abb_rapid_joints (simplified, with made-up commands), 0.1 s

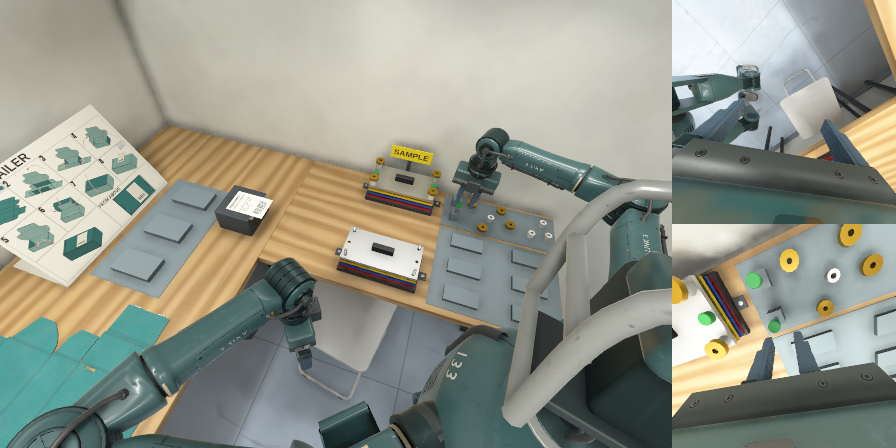R joints 93 54 -95 80 -88 87 -105, 527 -358 950, 1 0 -100, -76 -65 0, 28. L joints 118 62 -112 135 -79 83 -26, 320 221 998, 0 0 -100, 100 -10 0, 110. Torso joints 391. Base. Camera 67 263 1654, 58 -26 -77, -39 -92 2
T_ROB_R: MoveAbsJ [92.5,54.3,-95.4,80.0,-88.3,86.6,-104.8], v10, fine, tool0;
T_ROB_R: g_MoveTo 27.7;
T_ROB_L: MoveAbsJ [118.4,61.8,-112.2,134.6,-78.6,83.1,-26.1], v10, fine, tool0;
T_ROB_L: g_MoveTo 110.0;
Set_torso [391.3];
Set_base [0.0,0.0,0.0];

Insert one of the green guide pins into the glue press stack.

T_ROB_R: MoveAbsJ [91.8,52.1,-95.2,75.6,-88.3,86.2,-114.0], v200, fine, tool0;
Set_base [0.0,0.1,0.0];
